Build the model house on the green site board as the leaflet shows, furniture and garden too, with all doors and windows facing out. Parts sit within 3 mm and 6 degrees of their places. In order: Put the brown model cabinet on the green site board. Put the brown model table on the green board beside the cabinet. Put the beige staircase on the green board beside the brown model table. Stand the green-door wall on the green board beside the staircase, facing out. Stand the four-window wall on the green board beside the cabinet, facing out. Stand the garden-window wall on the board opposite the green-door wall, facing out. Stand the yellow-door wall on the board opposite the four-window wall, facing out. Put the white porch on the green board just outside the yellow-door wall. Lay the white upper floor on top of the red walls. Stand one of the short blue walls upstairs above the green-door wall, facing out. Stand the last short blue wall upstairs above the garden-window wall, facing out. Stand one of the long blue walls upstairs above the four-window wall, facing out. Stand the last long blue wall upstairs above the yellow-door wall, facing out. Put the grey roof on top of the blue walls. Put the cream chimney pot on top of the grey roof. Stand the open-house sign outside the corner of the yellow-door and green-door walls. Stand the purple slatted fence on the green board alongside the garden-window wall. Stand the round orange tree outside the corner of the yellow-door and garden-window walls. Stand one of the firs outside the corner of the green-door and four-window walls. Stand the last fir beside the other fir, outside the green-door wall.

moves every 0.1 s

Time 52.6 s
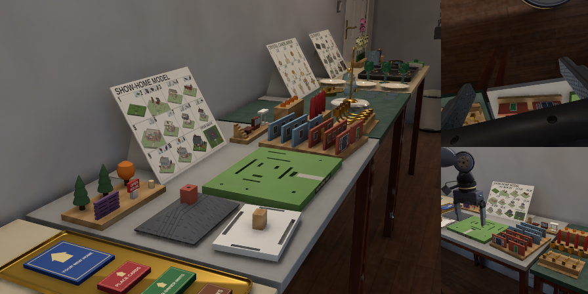C518 R667558610500600500467500406110e691473534

hold
R500497500
R500491500e500491500
R500483499e500482500
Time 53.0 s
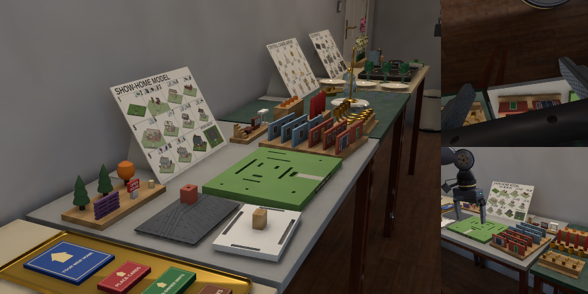C518 R667556610500600500467500406110e691472534

R500477499e500478499
R500474500e500479499
R500477500e500480499
R500479500e500480500
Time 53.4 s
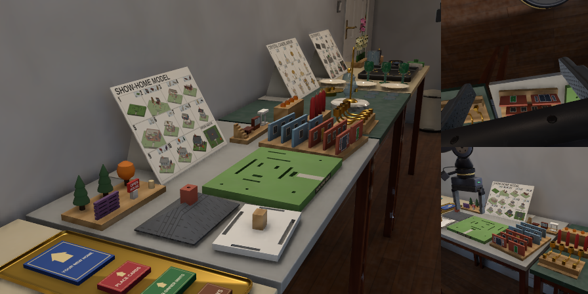C518 R667544610500600500467500406110e691463533

R500479500e500479500
R500482500e500480501
R501489500e499483502
hold
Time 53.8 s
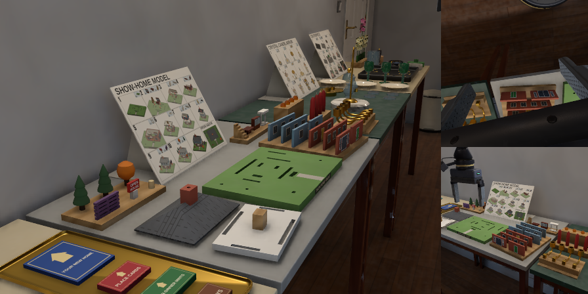C518 R667538610500600500467500406110e691454534

R500500499
hold
hold
hold
B502500500
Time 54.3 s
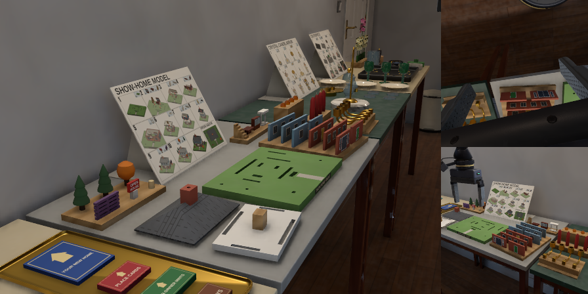C518 R667538610500600500467500406110e691454534

B509498498
B519496495
B530494493
B540492491
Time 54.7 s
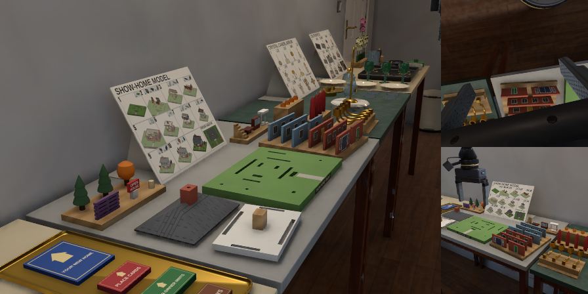C518 R662538614499600500465500406110e685454538

B548489489
B554488488
R500500501 B560487487
B564486486
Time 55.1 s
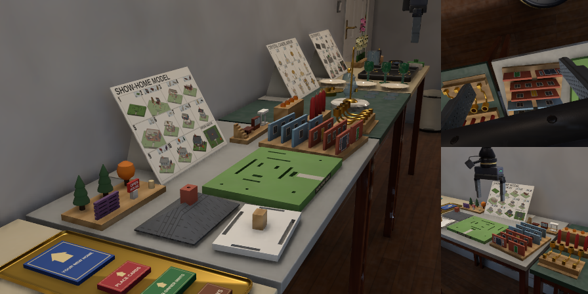C518 R646538629499600500462500408110e666454552

B565486485
B564486485
B563486485
B558488487
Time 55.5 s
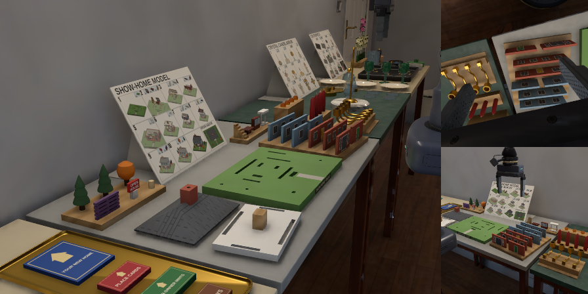C518 R627538648500600500458500409110e644454569

B553489488
B545490490
B536492492
B527495494
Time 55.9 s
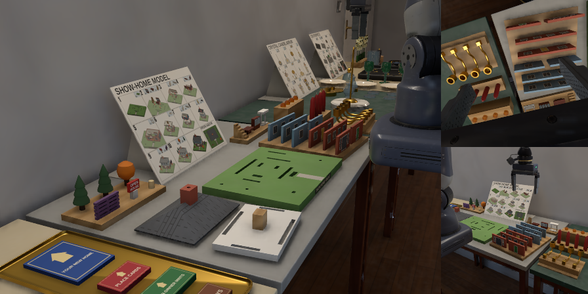C518 R613538662500600500455500411110e628454583

B517497496
hold
hold
hold
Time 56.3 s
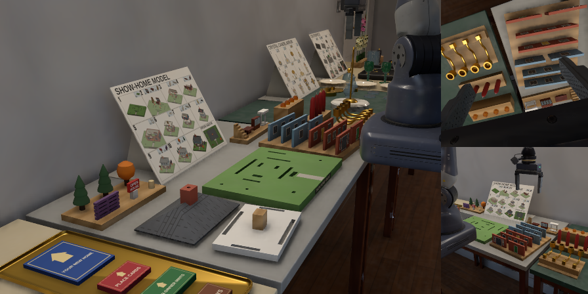C518 R611538664500600500454500411110e625454585

hold
R499499500
R498494500
R495490501500499500495
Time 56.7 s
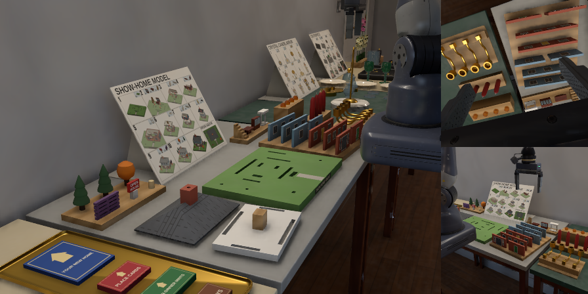C518 R611537664500600500454500411110e625454585

R484496505500498500500
R472508509500495500480
R464521511500489500500
R461529512500483500465
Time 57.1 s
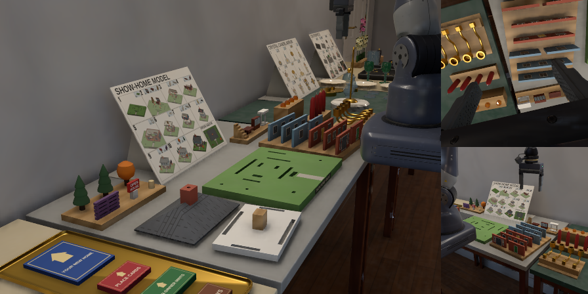C518 R600540668500600500463500407087e621455591

R460533512500478500500
R462532512500476501460
R464531511500476501468
R464532511501475501469
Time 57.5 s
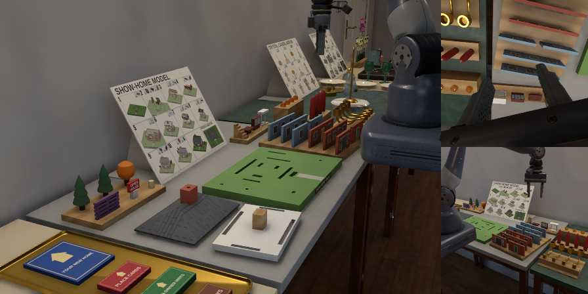C518 R583554673500600499496499400051e612461603

R464533511501475501500
R464532511500476501500
R464532510500476500500
R464532510501476500500
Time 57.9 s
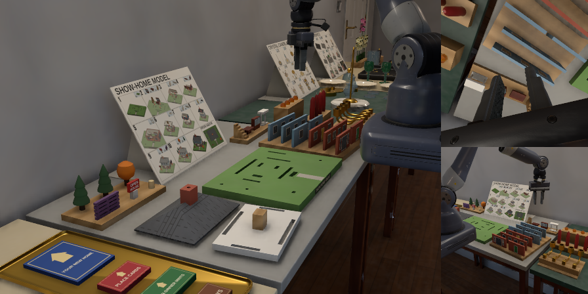C518 R567569678500600499533499406029e602470613

R464532511501475501500
R465532511500475501500
R465532511500476501500
R465532511500476501500
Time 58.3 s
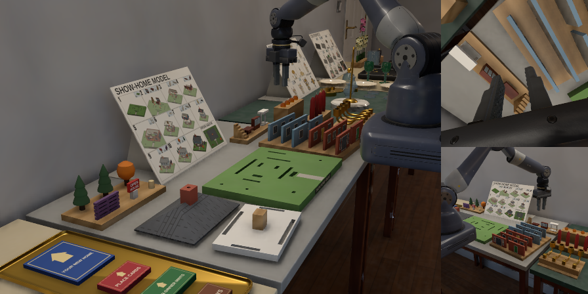C518 R551583684500600499566499424029e591483622

R465533511501477501500
R465536510501478501500
R468538509501483500500
R472539508500488500500
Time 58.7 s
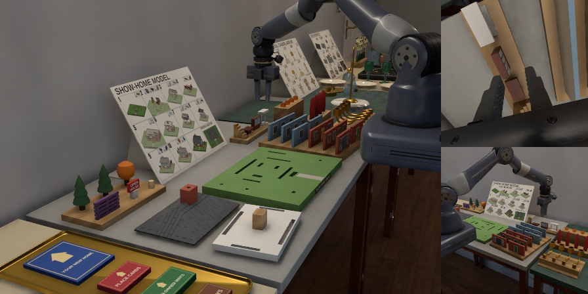C518 R536599689500600499586500449029e580501629

R483532505500493501500
R493522502
R498510501
R500503500
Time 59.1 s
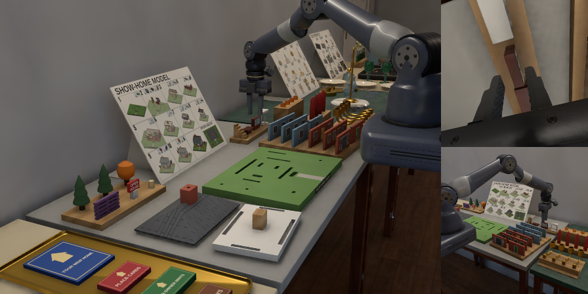C518 R531610690499600499589500455029e576511632

hold
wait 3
R501499499
R502498499
hold
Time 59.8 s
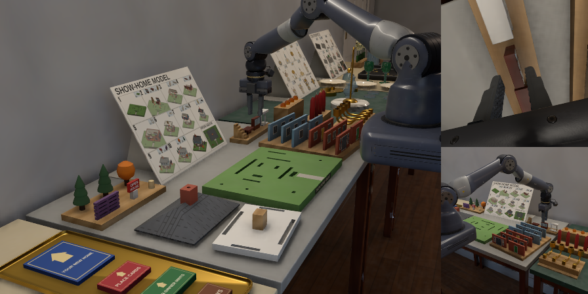C518 R531610690499600499589500454029e576510632

hold
hold
R501505499
R501510500
R501514500
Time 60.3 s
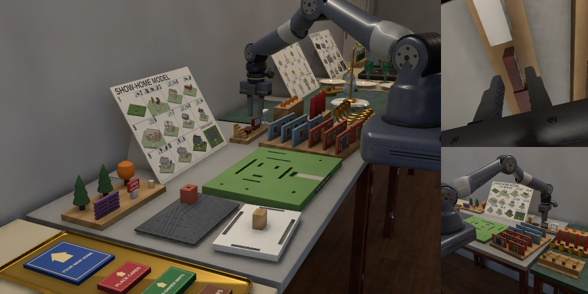C518 R531612690499600499589500454029e576512632

R501514500500500500492
R501511499
R501507499
R500503500
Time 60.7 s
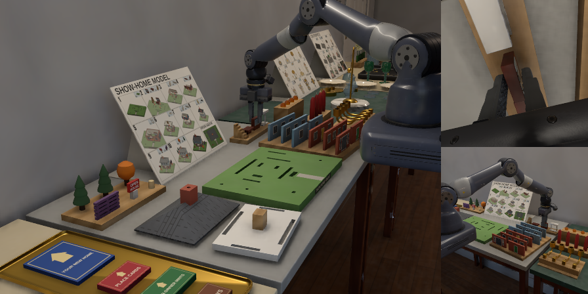C518 R531617690499600499589500454021e576515633

hold
hold
R501499499500500500479
hold
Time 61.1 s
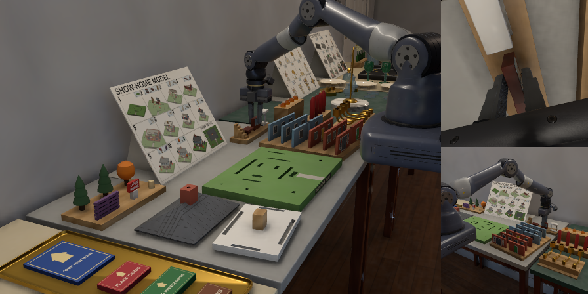C518 R531618691499600499589500454016e575516633

hold
hold
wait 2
R501494499
R501487499
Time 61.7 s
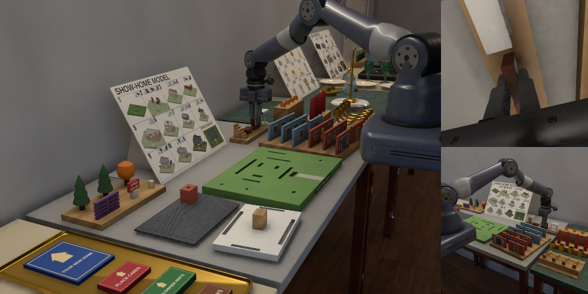C518 R531617690499600499589500454013e576515633

R500476497
R500468491
R500464474
R501467457
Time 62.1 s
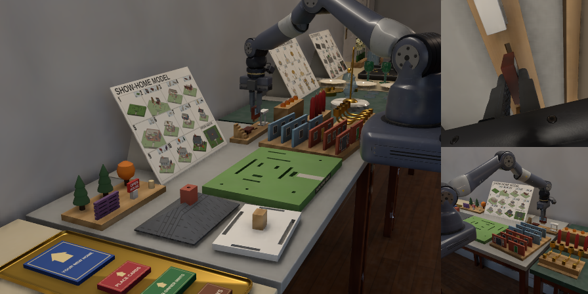C518 R531605685499600499589500454013e577503629

R501476445
R500487439
R499494436
R500497435
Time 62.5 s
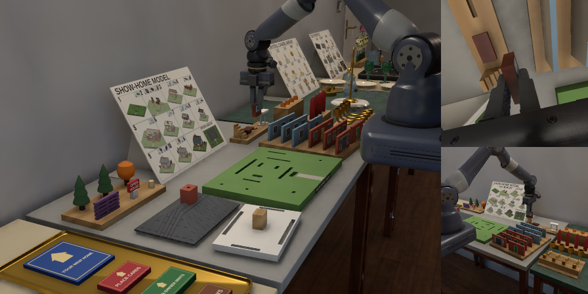C518 R530598660499600500589500454013e577486614

R501498435500501500500
R500498435
R500498436
R500498435
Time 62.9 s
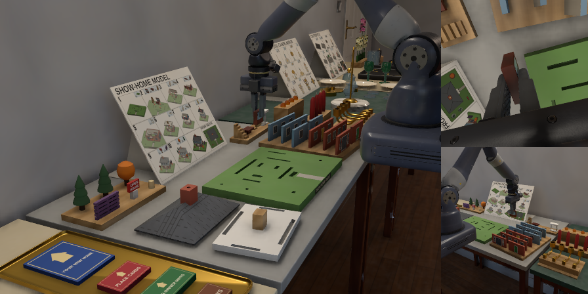C518 R530598631499600500588501453013e576476600

R500498436499501500500
R500499437
R500503437
R500509440
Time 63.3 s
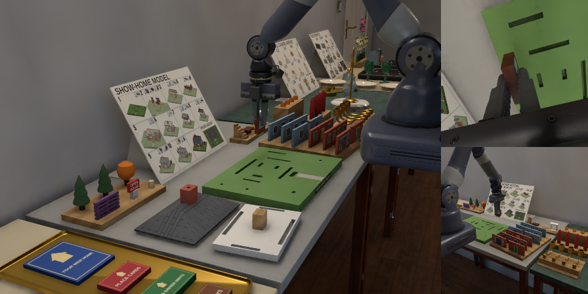C518 R529598603500600500588500452013e575471585

R500520450
R500529462
R500528480
R501522494
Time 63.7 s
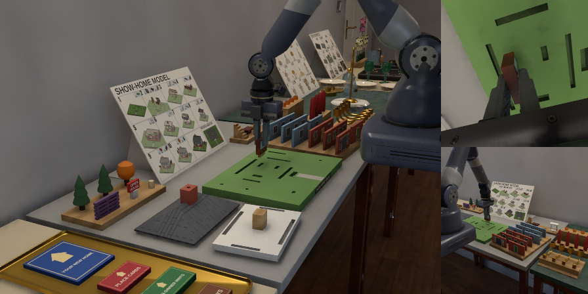C518 R528607587500600500588500452013e567476578

R501511500
R501503500
hold
hold
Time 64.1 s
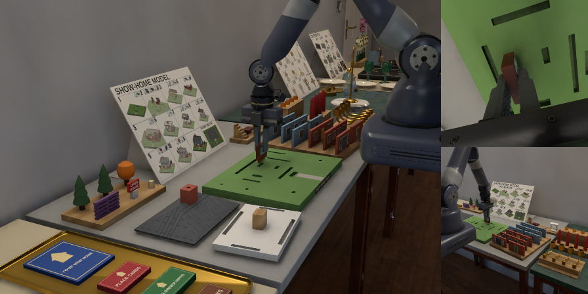C518 R528612586500600499588500452013e565478578

R501499501
hold
R501499501
R501499502
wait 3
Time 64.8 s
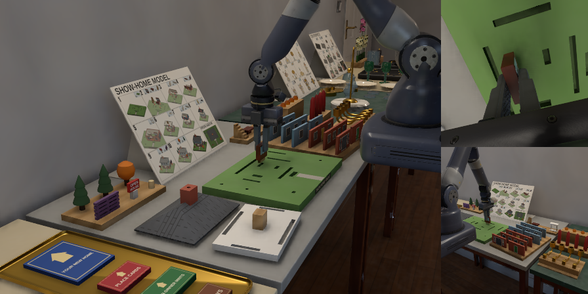C518 R528612587500600499588500452013e565478579

R500501500
R499503499
R498504499
R499504500
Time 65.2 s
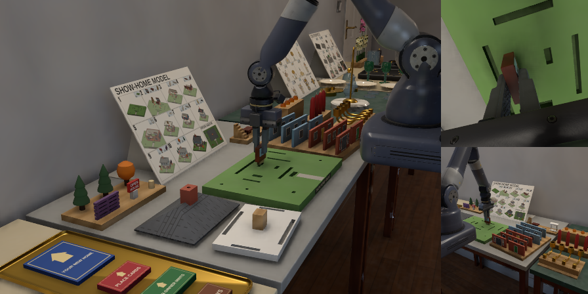C518 R528613587500600499588500453013e564479579

R500505500
R501505500
R501505500
R501505501
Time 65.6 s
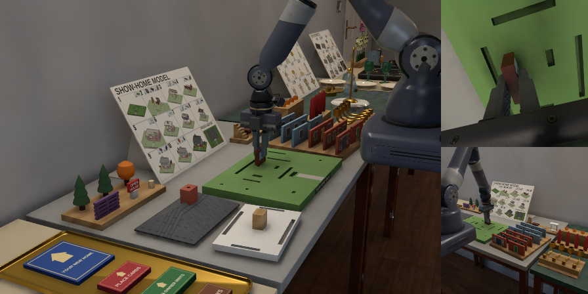C518 R528616587500600499588500452013e563481579

R501505501
hold
hold
R501500500500500500514
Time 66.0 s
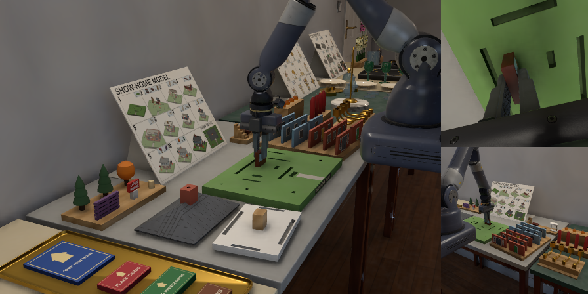C518 R528617587500600499588500452013e562482579

R501500500500500500512
hold
hold
hold
R501493500
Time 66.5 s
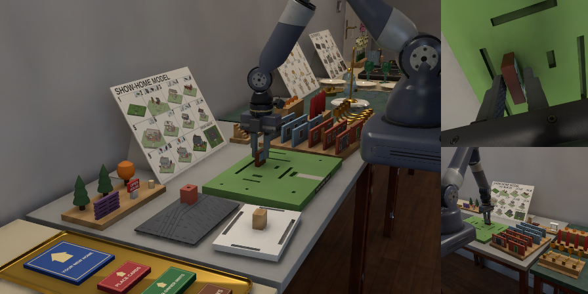C518 R528617587500600499588500452025e562482579

R501484501
R500477507
R500473515500500500507
R498478532
